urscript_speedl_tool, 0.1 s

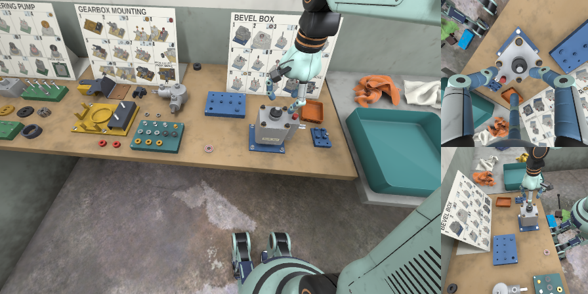R 190 352 384, 1 100 0, -14 0 99, 61, tips 0 -41 147, 32 18 147, -32 18 147. Camera 560, 0 85 53, 100 0 0

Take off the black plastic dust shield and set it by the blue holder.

speedl(in_tool([0.012, -0.004, 0.012, 0.00, 0.00, 0.00]), a=5)
rq_move(199)
set_thumb([0.000, 0.142, -0.030])
set_index([-0.163, -0.088, -0.050])
set_middle([0.163, -0.088, -0.050])
